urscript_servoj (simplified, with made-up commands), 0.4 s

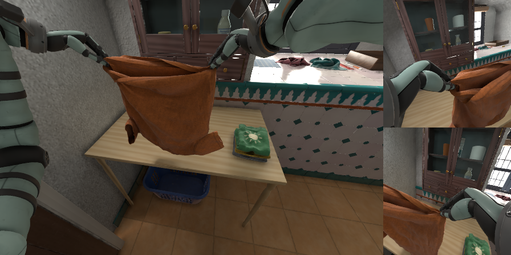R joints 132 60 -91 108 90 -48 117, 508 27 1289, 18 64 -74, 97 1 24, 0, tips 13 38 104, 18 43 106, 3 39 106. L joints 60 57 20 98 119 -121 81, 505 322 1289, 20 -64 -74, -97 -1 -25, 0, tips 14 -35 105, 18 -44 106, 3 -38 105. Torso joints 252. Base. Head 10 33. Camera 144 17 1389, 76 14 -64, 17 -98 -2
right: servoj([2.3067, 1.0550, -1.5877, 1.8770, 1.5678, -0.8465, 2.0435])
right: rq_move(255)
right: set_thumb([0.013, 0.038, 0.104])
right: set_index([0.018, 0.043, 0.106])
right: set_middle([0.003, 0.039, 0.106])
left: servoj([1.0419, 0.9944, 0.3477, 1.7045, 2.0822, -2.1047, 1.4096])
left: rq_move(255)
left: set_thumb([0.014, -0.035, 0.105])
left: set_index([0.018, -0.044, 0.106])
left: set_middle([0.003, -0.038, 0.105])
set_torso([0.252])
set_base([0.000, 0.000, 0.0000])
set_head([0.1737, 0.5764])

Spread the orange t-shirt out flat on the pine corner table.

right: servoj([2.2772, 1.1067, -1.6076, 2.0614, 1.4775, -0.8636, 2.2253])
right: set_thumb([0.017, 0.068, 0.086])
right: set_index([0.015, 0.020, 0.094])
right: set_middle([0.005, 0.027, 0.098])
left: servoj([0.8437, 1.0051, 0.4216, 1.8668, 2.1654, -2.1057, 1.4817])
left: set_thumb([0.017, -0.070, 0.086])
left: set_index([0.015, -0.022, 0.094])
left: set_middle([0.005, -0.027, 0.098])
